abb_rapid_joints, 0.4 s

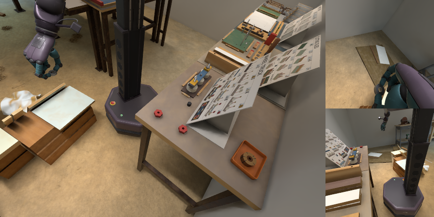R joints 70 64 -11 94 -50 -23 40, 225 -525 962, 0 0 -100, 53 -85 0, 11, tips 17 29 106, 18 64 108, 6 45 65, -10 43 57, -22 41 53. Torso joints 925. Base. Camera 794 -542 1412, -40 48 -78, 61 77 17
MoveAbsJ [69.6,64.5,-10.9,94.3,-49.7,-23.3,40.1], vmax, fine, tool0;
g_MoveTo 10.7;
Set_thumb [17.3,28.7,106.3];
Set_index [18.2,63.6,107.7];
Set_middle [6.3,45.0,64.7];
Set_ring [-9.7,42.6,57.1];
Set_little [-21.7,40.8,52.5];
Set_torso [924.6];
Set_base [0.0,0.0,0.0];

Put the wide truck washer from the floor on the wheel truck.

MoveAbsJ [58.3,62.0,-13.8,106.1,-39.1,-31.3,29.8], vmax, fine, tool0;
g_MoveTo 0.0;
Set_thumb [16.9,30.2,105.1];
Set_index [18.9,58.0,104.7];
Set_middle [6.3,44.2,65.4];
Set_ring [-9.8,42.8,57.0];
Set_little [-21.4,40.8,52.5];
